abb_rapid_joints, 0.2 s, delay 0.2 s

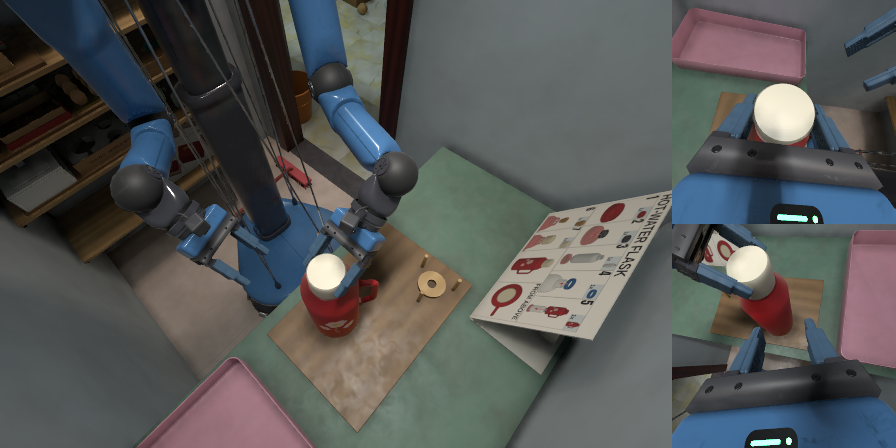R joints 17 -19 135 28 -81 144, 434 -214 310, 65 29 -71, 41 -91 0, 56. L joints -20 20 85 47 -82 115, 535 -120 290, 4 -79 -62, -100 -5 0, 74. Torso joints 830. Base. Camera 741 -228 867, -41 29 -86, 65 75 -6
T_ROB_R: MoveAbsJ [16.8,-18.7,135.1,28.2,-80.6,143.6], vmax, fine, tool0;
T_ROB_R: g_MoveTo 56.3;
T_ROB_L: MoveAbsJ [-19.7,19.7,84.5,47.2,-81.6,115.3], vmax, fine, tool0;
T_ROB_L: g_MoveTo 74.4;
Set_torso [830.5];
Set_base [0.0,0.0,0.0];

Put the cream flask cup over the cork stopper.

T_ROB_R: MoveAbsJ [16.7,-18.7,135.2,28.2,-80.7,143.6], vmax, fine, tool0;
T_ROB_L: MoveAbsJ [-18.5,25.7,75.1,50.6,-89.8,104.1], vmax, fine, tool0;
T_ROB_L: g_MoveTo 64.4;
Set_base [0.0,-0.1,0.0];
